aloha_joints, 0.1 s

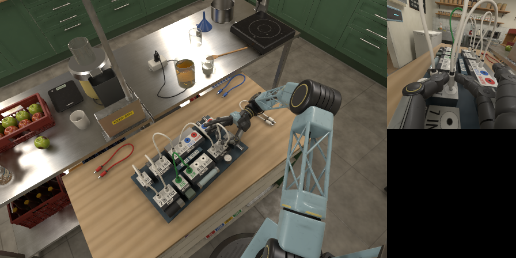R joints 69 71 22 80 29 97 -62, 529 -351 93, 12 98 -15, 99 -11 9, 9, tips 0 -17 175, 30 97 176, 0 15 177, -30 94 176. Torso joints 579. Base. Camera 194 151 1087, 40 -38 -83, -76 -65 -7
[1.202, 1.234, 0.382, 1.395, 0.511, 1.685, -1.081, 0.06, 0.000, -0.017, 0.175, 0.030, 0.097, 0.176, 0.000, 0.015, 0.177, -0.030, 0.094, 0.176, 0.579, 0.000, 0.000, 0.000]

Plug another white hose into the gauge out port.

[1.200, 1.242, 0.381, 1.386, 0.510, 1.685, -1.081, 0.00, 0.000, 0.014, 0.158, 0.030, 0.097, 0.176, 0.000, -0.030, 0.148, -0.030, 0.094, 0.176, 0.579, 0.000, 0.000, 0.000]
